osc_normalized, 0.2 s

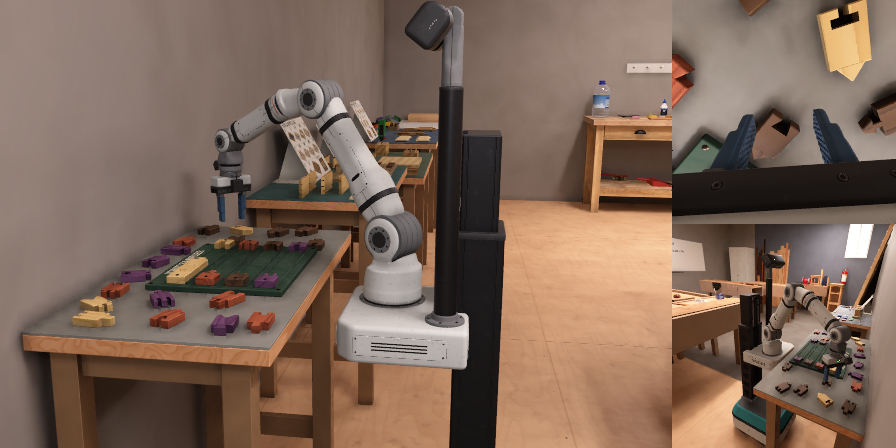R 569 -281 73, 0 1 -100, -66 -75 0, 54. Base. Camera -129 1768 505, 18 -96 -21, -98 -18 0

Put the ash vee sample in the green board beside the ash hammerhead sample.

[0.023, -0.299, -0.024, 0.000, -0.007, 0.167, 0.02, 0.000, 0.000, 0.000]
